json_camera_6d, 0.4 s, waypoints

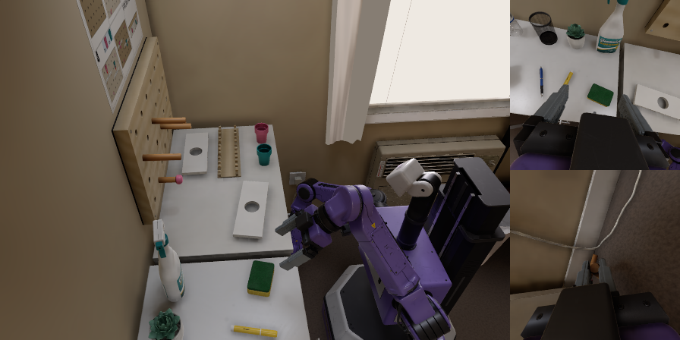R 216 339 2036, 16 -20 97, 52 85 9, 18. L 73 191 938, -69 56 45, -6 -67 74, 94. Base. Camera 1723, -2 -74 -67
{"right": {"position": [0.216, 0.339, 2.036], "rotation": [0.838, -0.491, -0.236, 0.522, 0.848, 0.088], "gripper": 0.018}, "left": {"position": [0.073, 0.191, 0.938], "rotation": [-0.717, -0.488, -0.497, -0.062, -0.666, 0.744], "gripper": 0.094}, "base": [0.000, 0.000, 0.000]}

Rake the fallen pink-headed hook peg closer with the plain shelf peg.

{"right": {"position": [0.227, 0.349, 2.024], "rotation": [0.834, -0.508, -0.217, 0.536, 0.838, 0.099], "gripper": 0.000}, "left": {"position": [0.073, 0.191, 0.938], "rotation": [-0.717, -0.488, -0.497, -0.062, -0.666, 0.744], "gripper": 0.094}, "base": [0.000, 0.000, 0.001]}
